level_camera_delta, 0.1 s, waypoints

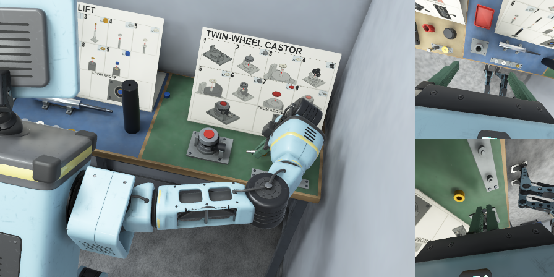R 239 1109 875, -43 90 7, -30 -7 -95, 9. L -551 859 1076, 0 100 0, 98 0 -19, 110. Base. Camera 1175, 6 77 64, 100 -8 0

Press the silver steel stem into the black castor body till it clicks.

R475506510512494523491 L500500500 B500500500
